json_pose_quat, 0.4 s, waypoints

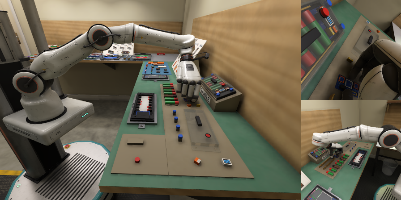R 712 302 823, 1 -2 -100, 35 -94 2, 15, tips 24 35 156, 26 82 158, 9 61 105, -14 57 93, -30 56 84. Base. Camera 749 -343 1143, -32 83 -46, 93 37 1
{"arm": {"position": [0.712, 0.302, 0.823], "rotation": [0.012, 0.984, 0.178, 0.004], "gripper": 0.015, "thumb": [0.024, 0.035, 0.156], "index": [0.026, 0.082, 0.158], "middle": [0.009, 0.061, 0.105], "ring": [-0.014, 0.057, 0.093], "little": [-0.030, 0.056, 0.084]}, "base": [0.000, 0.000, 0.000]}

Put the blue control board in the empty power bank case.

{"arm": {"position": [0.708, 0.298, 0.846], "rotation": [0.012, 0.984, 0.176, 0.002], "gripper": 0.000, "thumb": [0.024, 0.046, 0.153], "index": [0.027, 0.076, 0.155], "middle": [0.009, 0.061, 0.097], "ring": [-0.014, 0.057, 0.086], "little": [-0.029, 0.057, 0.078]}}
